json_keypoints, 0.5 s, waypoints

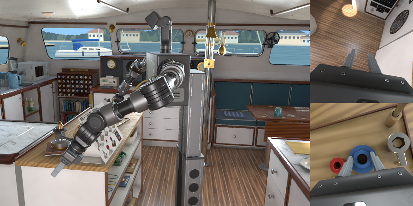R 363 -726 34, 41 -24 -88, -51 -86 0, 51. L 592 499 191, 63 -11 -77, -17 -99 0, 37. Camera 404 1560 707, -18 -96 -23, -98 18 1
{"right": {"points": [314.3, -697.5, 139.4, 381.1, -695.7, 33.6, 345.0, -756.8, 33.6]}, "left": {"points": [515.4, 511.7, 283.4, 586.7, 470.6, 191.5, 596.4, 526.8, 191.5]}}

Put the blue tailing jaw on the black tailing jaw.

{"right": {"points": [324.8, -678.8, 266.8, 388.4, -680.1, 161.1, 361.1, -731.1, 161.1]}, "left": {"points": [515.5, 511.8, 283.2, 586.8, 470.9, 191.3, 596.4, 527.0, 191.4]}}
